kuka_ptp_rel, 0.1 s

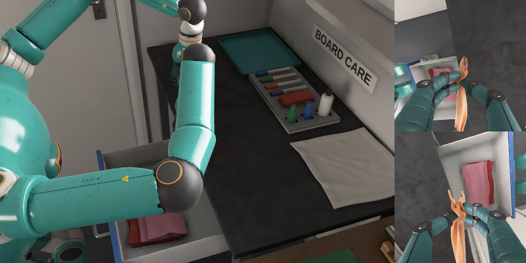R joints 121 49 -66 91 103 -101 -96, 507 -55 942, -7 2 -100, -97 21 7, 3, tips 0 -10 143, 12 10 145, -12 11 145. L joints 147 56 -108 83 -55 85 36, 550 133 963, -7 1 -100, 97 -22 -7, 0, tips 0 7 143, 12 -8 145, -12 -8 145. Torso joints 357. Base. Camera 316 -735 1622, 21 70 -68, 96 -30 -1

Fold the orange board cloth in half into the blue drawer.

R: PTP_REL {A1 0.15, A2 1.81, A3 -0.49, A4 2.71, A5 1.55, A6 0.31, A7 0.29}
R: GRIP(0.0)
L: PTP_REL {A1 1.51, A2 0.26, A3 -1.35, A4 2.63, A5 1.67, A6 -1.27, A7 2.06}
